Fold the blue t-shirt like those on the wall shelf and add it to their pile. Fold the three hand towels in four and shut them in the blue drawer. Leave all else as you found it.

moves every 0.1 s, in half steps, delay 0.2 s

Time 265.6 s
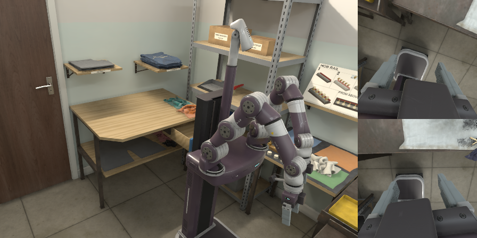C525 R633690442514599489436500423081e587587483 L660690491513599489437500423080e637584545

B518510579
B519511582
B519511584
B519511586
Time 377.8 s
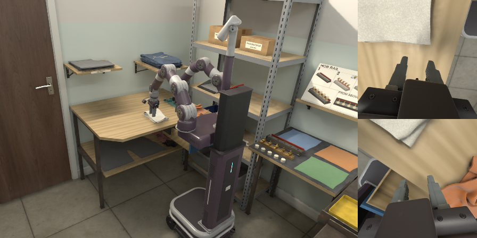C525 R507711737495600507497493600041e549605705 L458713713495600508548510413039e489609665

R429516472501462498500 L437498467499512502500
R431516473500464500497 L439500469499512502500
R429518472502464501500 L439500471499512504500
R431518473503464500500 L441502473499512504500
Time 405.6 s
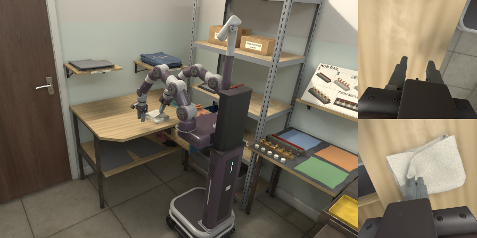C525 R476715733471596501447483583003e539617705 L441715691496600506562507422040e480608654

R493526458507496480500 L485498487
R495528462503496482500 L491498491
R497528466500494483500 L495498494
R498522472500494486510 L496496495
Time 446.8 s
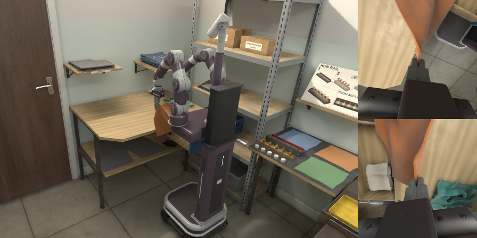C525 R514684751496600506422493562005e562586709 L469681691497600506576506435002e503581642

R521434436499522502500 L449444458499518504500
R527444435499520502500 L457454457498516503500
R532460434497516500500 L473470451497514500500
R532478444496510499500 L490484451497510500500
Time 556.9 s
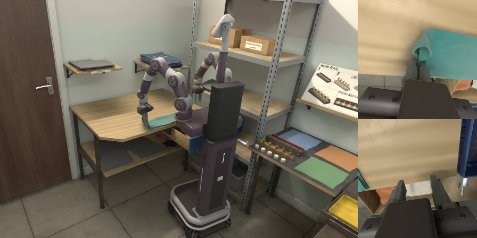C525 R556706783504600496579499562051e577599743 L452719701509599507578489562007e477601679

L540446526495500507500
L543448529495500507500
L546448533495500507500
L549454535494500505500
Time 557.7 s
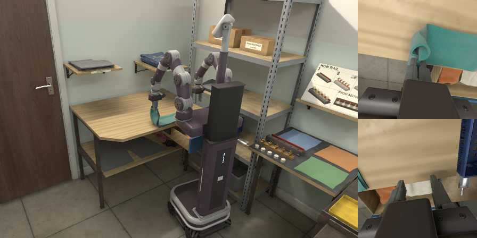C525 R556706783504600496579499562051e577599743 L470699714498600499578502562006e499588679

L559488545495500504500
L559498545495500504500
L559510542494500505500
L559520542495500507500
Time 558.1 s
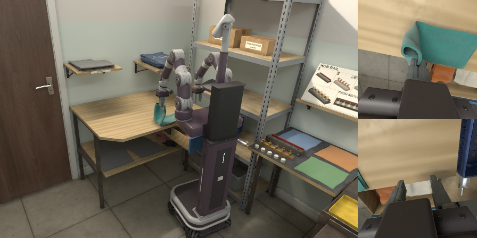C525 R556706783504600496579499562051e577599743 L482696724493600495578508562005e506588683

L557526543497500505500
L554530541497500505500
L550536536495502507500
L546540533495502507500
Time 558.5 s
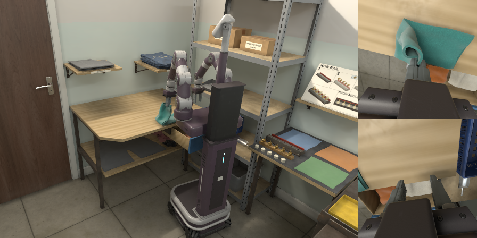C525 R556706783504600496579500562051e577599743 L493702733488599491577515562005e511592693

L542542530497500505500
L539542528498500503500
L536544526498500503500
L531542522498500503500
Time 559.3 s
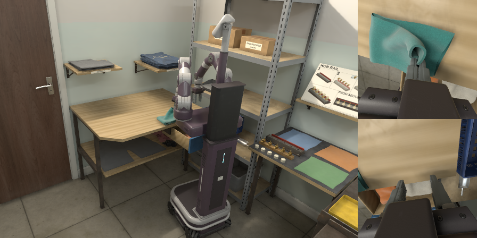C525 R556706783504600496579500562051e577599742 L508719745482597485576524560005e520607711

L516530512500500503500
L514524508499500502500
L511514505
L506506502
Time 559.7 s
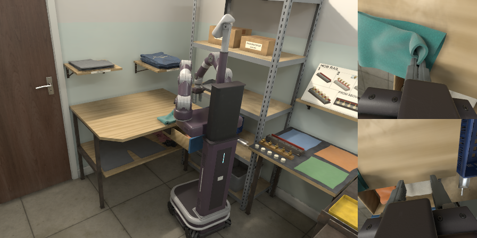C525 R556706783504600496579500562051e577599742 L511725747480597484576525560005e522612715

hold
L500500497
L500498497499500502500
hold
hold
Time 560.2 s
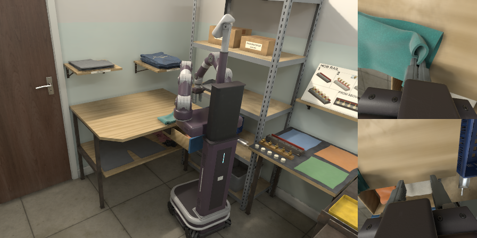C525 R556706783504600496579500562051e577599743 L512726748480597484576525560005e523613716

hold
hold
L498500499
L497500498
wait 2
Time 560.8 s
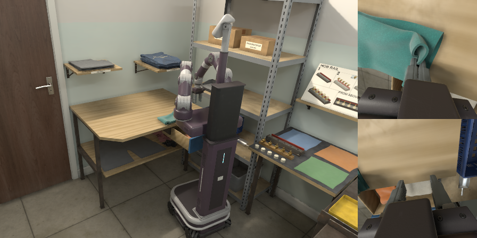C525 R556706783504600496579500562051e577599743 L512726748480597484576526560005e523614716

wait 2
L499500504
L500502510500500500510
L502502511500500500505
L506498509502500501506
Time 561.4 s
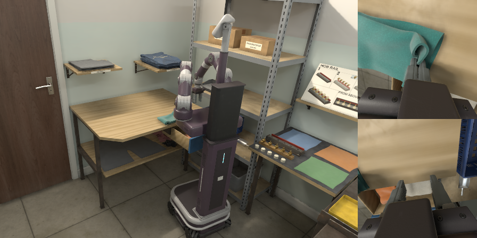C525 R556706783504600496579500562051e577599743 L512726749480597484576526560005e523614717

L508498506
L509496504500500500510
L509496504
L508496506500500500510
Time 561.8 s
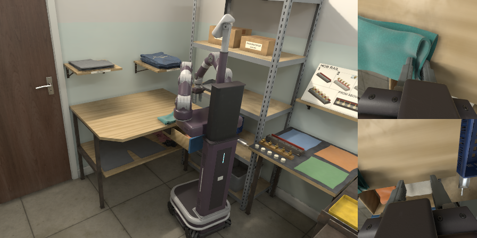C525 R556706783504600496579500562051e577599742 L513727751479597484576526560031e524615717

L508496506
L509492504501500498504
L506482502502500497500
L503470500505500496500
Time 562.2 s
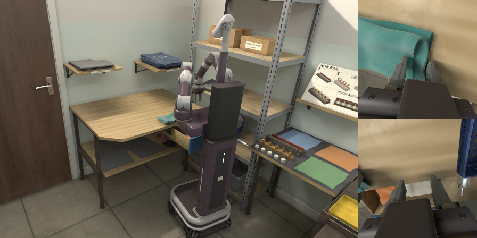C525 R556706783504600496579500562051e577599743 L515726752479596484576526560045e525616718

L500458497506500495500
L491450491506500492500
L475446480506500492500
L458446465506500492500
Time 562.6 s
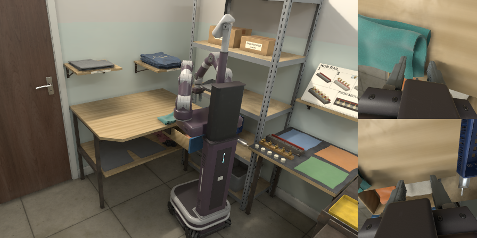C525 R556706783504600496579500562051e577599743 L515719753483598488576521561045e523609713

L444446455506500492500
Re499502502 L437446447505500493500e458446448
L435448446505500493500
L434452445502500494500
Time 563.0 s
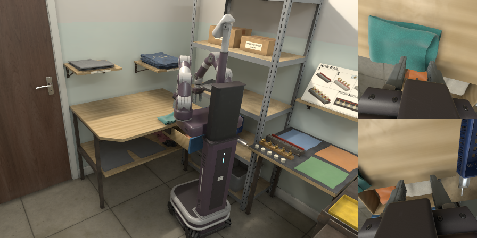C525 R556706783504600496579500562051e577599743 L506708745489599492578513562045e516597702

L434464441502500494500
L433476435503500495500
L434488431502500497500
L432496427502500497500
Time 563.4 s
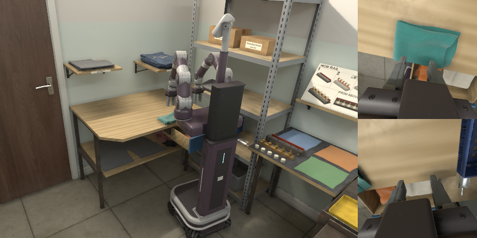C525 R556706783504600496579500562051e577599743 L492699734494600496578507562045e509589689

L432500427502500497500
L432500427502500497500
L432498427502500497500
L440500430502500497500
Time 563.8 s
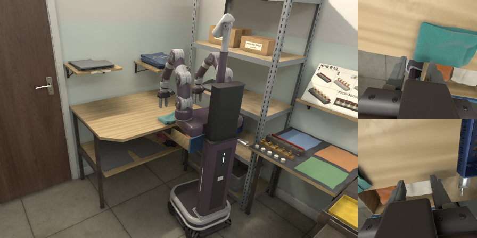C525 R556706783504600496579500562051e577599743 L478699719498600499579502562045e502587680

L461500455
L486500482
L498498496
L501498498
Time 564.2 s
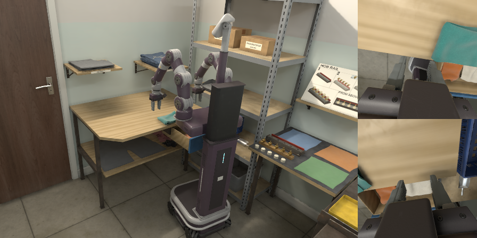C525 R556706783504600496579500562051e577599743 L468699707500600501579499562045e499586675

B500501501
B496508508
B489522520
B482536533
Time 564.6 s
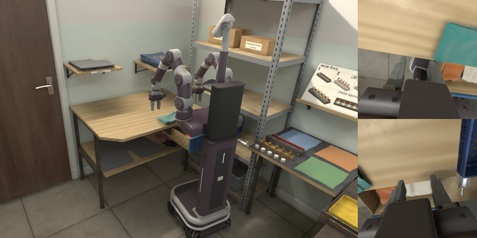C525 R555706783504600496578500562051e576599742 L468698707500600501578500562045e498586674

B478544542
B477546544
B479541539
B485530529
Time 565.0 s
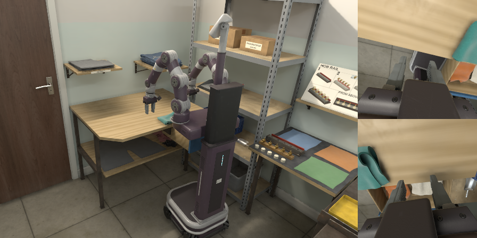C525 R533706766504600497572499570051e557599726 L454699682500600501572500570045e487586650

B492516515
hold
hold
hold
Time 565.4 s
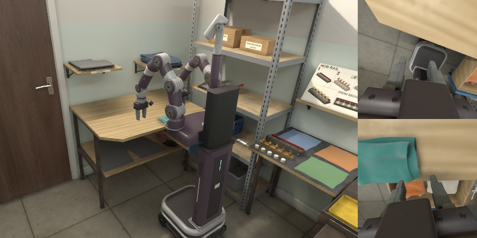C525 R520706753505600497567499575051e548599718 L446699664500600501567499574045e482586638

hold
hold
hold
hold
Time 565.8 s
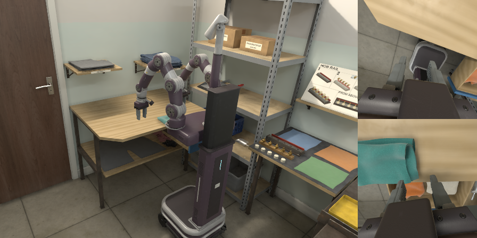C525 R520706754504600497567500574051e548599718 L447699665500600501567500574045e482586639

hold
hold
hold
R489500487504504501500 L496498495500502500500
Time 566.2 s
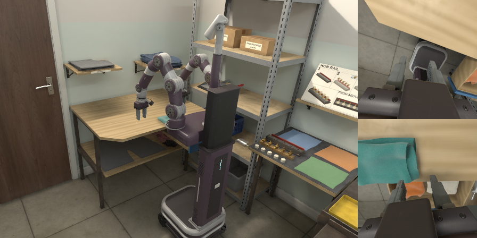C525 R520706754504600497567500574051e548599718 L447699665500600501567500574045e482586639

R473504476508506499500 L490498493502504501500
R457508464511510498500 L480498490502504501500
R447510457516512499503 L475500487502506501500
R442510454516514499500 L475500487500508503500
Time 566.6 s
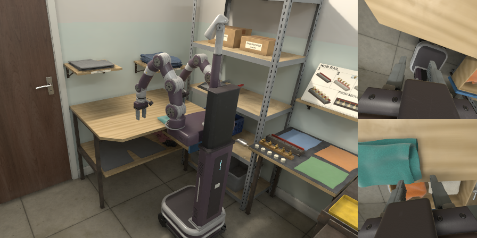C525 R516707751505600500569496572051e545599715 L445698664499600501568500573045e481587638

R443510452516512499500 L477498488502508504500
R443514452514510498500 L475496490502508504500
R445516453512508497500 L477498488502508501500
R445520456508506496500 L478498489502508501500
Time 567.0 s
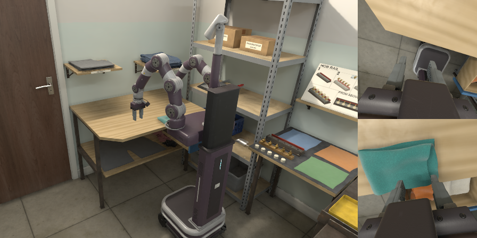C525 R504710741507599512575487565054e537601707 L440699662498600503572500569045e479587637

R445524456506504495500 L477498491500506503500
R447526454506502492500 L479498492500508503500
R450526457506500492500 L479498492500508503500
R458520465505498493500 L483498493502506501500
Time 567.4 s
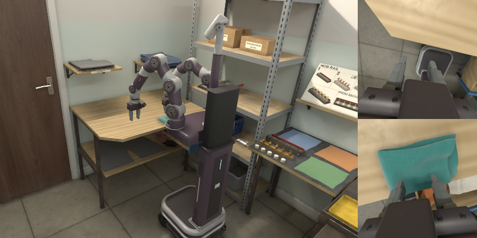C525 R492714732512598518577479560054e526608701 L434699660497600504576500565045e476588636

R473514476502500497500 L489498495500504500500
R488506489
R498502496500500500500
hold
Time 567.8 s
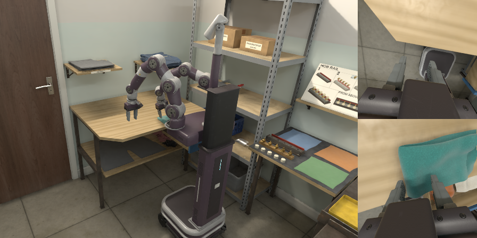C525 R484718725517596521576474559054e520613698 L431699658497600504578499562045e474589636

hold
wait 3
L504498501
hold
hold
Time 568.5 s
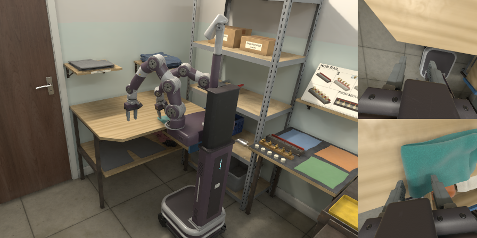C525 R484719725517596521576474560054e520614698 L431699659497600504578500562045e474589636

hold
R500518500499500502500
R497538500
R498542499
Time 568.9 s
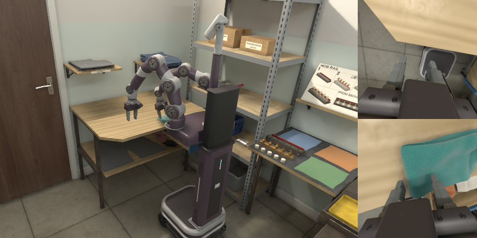C525 R483720725517596520576474560054e519615698 L431699659497600504578500562045e475589636

R500534497
R501528498
R504522501500498500497
R506514502501500498500
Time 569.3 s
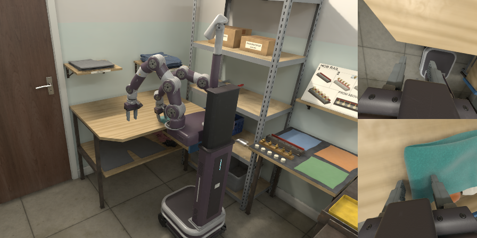C525 R483728725517597520576474560054e516620699 L431699659497600504578500562045e475589636

R505506503502500497494
R507502505503500495500
R507500505505500493494
R508502506507500493500
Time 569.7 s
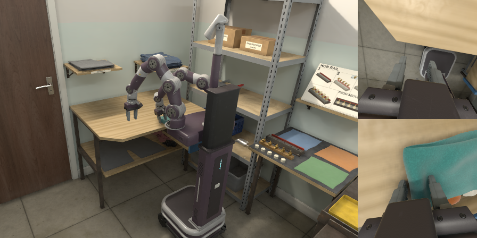C525 R483730725519596521575472560045e515622699 L431699658497600504578500562045e475589636

R508500506507500493492
R511502505507500493500
R509500504506500492495
R511500505505500493500
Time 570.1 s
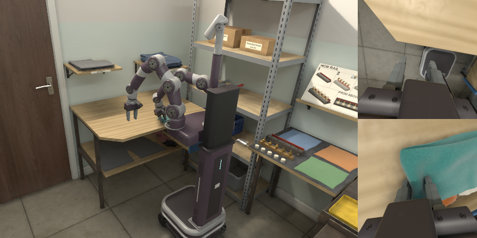C525 R484730726524594526573465558032e514624698 L431699659497600504578500562045e475589636

R508498506502500497494
R509498504501500498500
R508498503501500498490
R508498503500500500490
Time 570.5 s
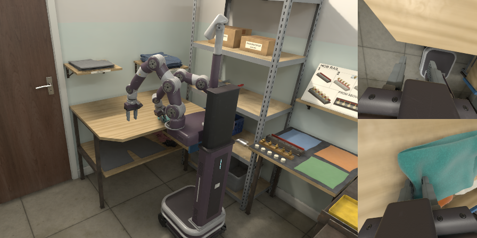C525 R485730727527592528572462557022e514625698 L431699659497600504578500562045e475589636

R508498503500500500493
hold
R506500502500500500495
R506500502500500500495
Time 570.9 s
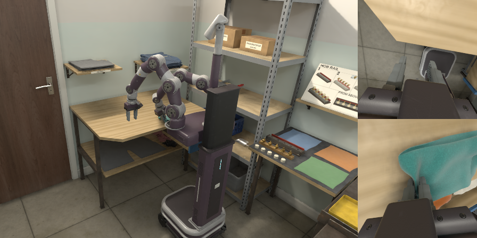C525 R486729728527592528572461557011e514624698 L431699659497600504578500562045e475589636

R506498502500500500495
R508492503500500503500
R508486503499500504500
R511474505498500506500
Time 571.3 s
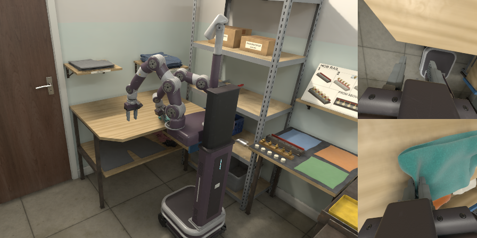C525 R487728728527592528572462558010e515623698 L431699659497600504578500562045e475589636

R510462507497498508500
R511458508497498510500
R511460505497500510500
R508474503
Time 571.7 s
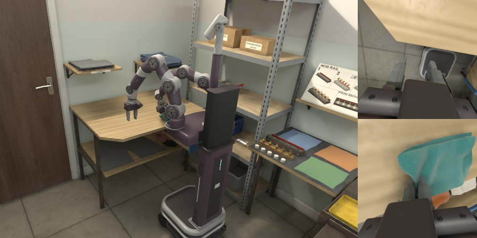C525 R488722730521594527574467559010e520615699 L431699659497600504578500562045e475589636

hold
R502498501
hold
hold
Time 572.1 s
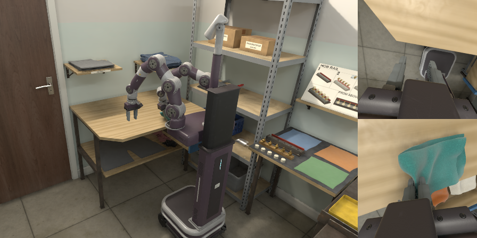C525 R489719730519595526574469559010e522612699 L431699659497600504578500562045e474589636

R509484504499500502500
R516470509499500504500
R522454513498500506500
R527444517498498506500
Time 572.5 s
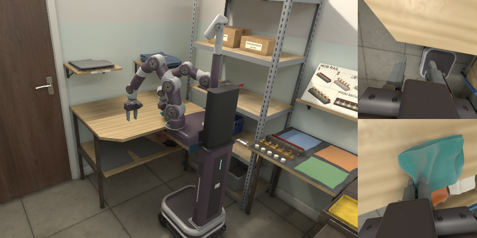C525 R490716731517595526575470559010e524610699 L431699659497600504578500562045e475589636

R530438519500498507500
R532440518500500507500
R533442519500500507500
R536444521499500509500
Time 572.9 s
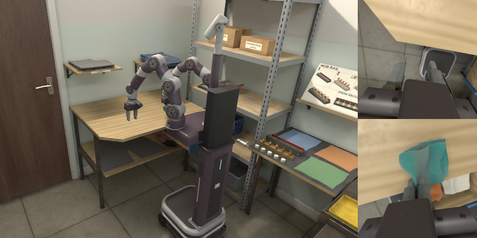C525 R496704735512596525576475560010e534600699 L431699659497600504578500562045e474589636

R539446521499500509500
R542446520499500509500
R549452520498500506500
R556456518498500506500
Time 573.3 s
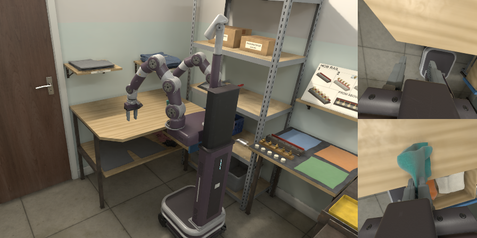C525 R504692739506597525577480561010e546591699 L431699659497600504578500562045e474589636

R567464516
R578470514
R587476513500500500500
R591480511
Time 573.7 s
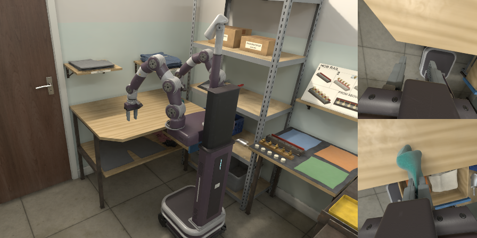C525 R517685743502597524577483561010e558585696 L431699659497600504578500562045e474589636

R592486509500502497500
R593494507498502496500
R591502506498502496500
R594506506499502494500
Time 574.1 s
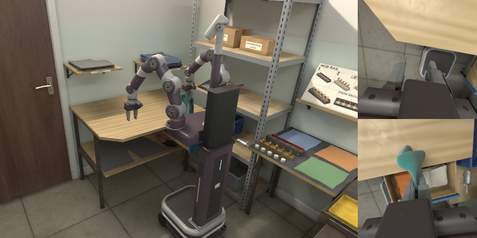C525 R536682745503597523577483561010e569582692 L431699659497600504578500562045e474589636

R594508506497500493500
R595510504497500493500
R593512505497502493500e516494499
R590514505497502493500e513492507 Le496498502
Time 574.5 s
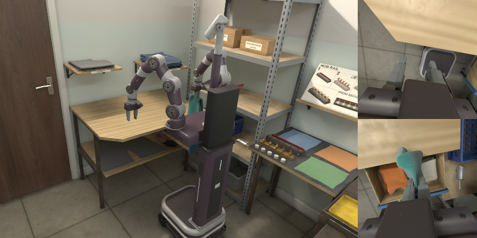C525 R555684747506597522577482562010e576581689 L431699659497600504578500562045e474589636

R581518507499502492500e508498513
R571522507499502492500e506502519 Le501502498
R564526507499502492500
R556530508499502492500
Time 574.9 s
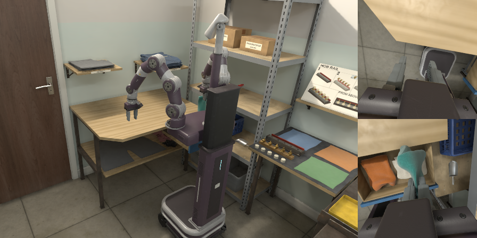C525 R572688748510597520577480561010e578581691 L431699659497600504578500562045e474588636

R550534509499502492500
R546532508499502492500
R537524507499502492500
R527518504
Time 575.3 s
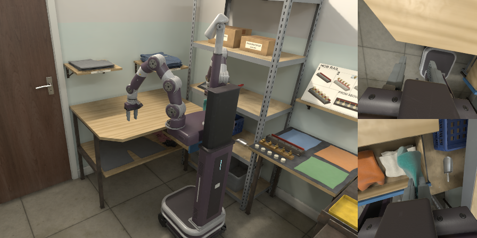C525 R583695750515597518576477561010e579583699 L431699659497600504578500562045e474588636

R516508502501500496500 L501498498
hold
R501498498
hold
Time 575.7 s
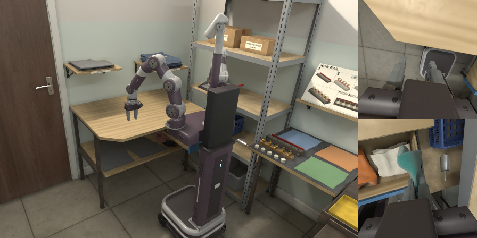C525 R586697751518597518576475560010e579584701 L431699659497600504578500562045e474588636

hold
hold
hold
hold
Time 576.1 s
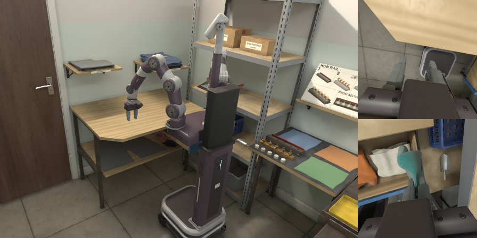C525 R586697751518597518576475560010e579584701 L431699659497600504578500562045e474588636

hold
hold
hold
hold
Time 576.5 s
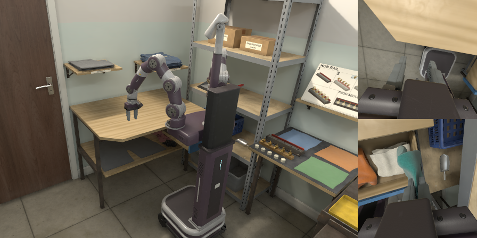C525 R586697751518597518576475560010e579584702 L431699659497600504578500562045e474588636

hold
hold
hold
hold
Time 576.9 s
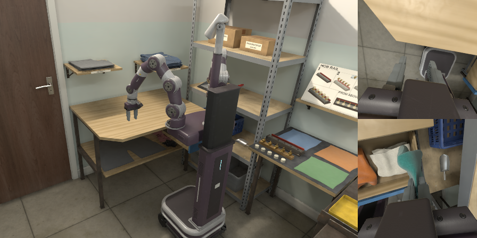C525 R586697751518597518576475560010e579584702 L431699659497600504578500562045e474588636

hold
hold
hold
hold
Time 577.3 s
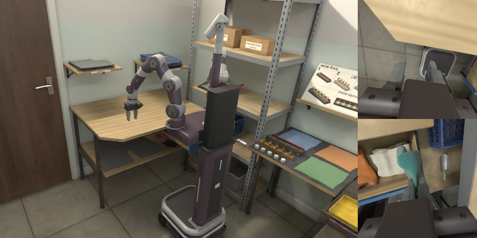C525 R586697751518597518576475560010e579584702 L431699659497600504578500562045e474588636

hold
R503508500
R504520501501500498500
R508530503501502496500
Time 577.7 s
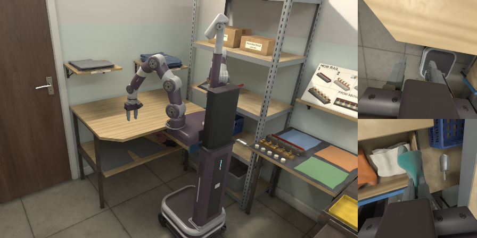C525 R586698751518597518576475560010e579585702 L431699659497600504578500562045e474588636

R509536501499502494500
R510538503499502494500
R510536503
R511532505501500496500
